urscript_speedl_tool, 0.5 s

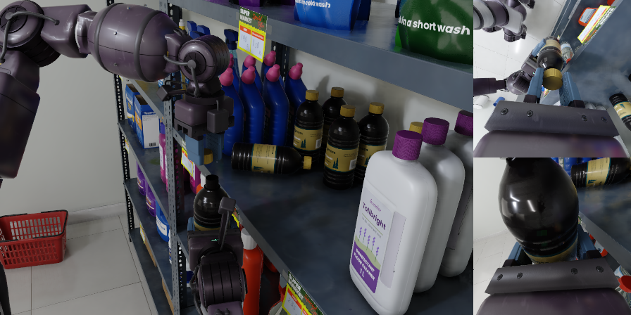R -36 482 696, -14 5 99, 99 0 14, 67. L -50 325 707, 0 100 0, 76 0 65, 31. Camera 492, 1 43 90, 100 -3 0

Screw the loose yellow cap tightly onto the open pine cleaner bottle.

speedl(in_tool([-0.012, -0.005, 0.009, 0.04, 0.00, 0.00]), a=5) # right
rq_move(89) # right
speedl(in_tool([-0.028, -0.005, 0.014, 0.00, 0.01, -0.02]), a=5) # left
rq_move(190) # left
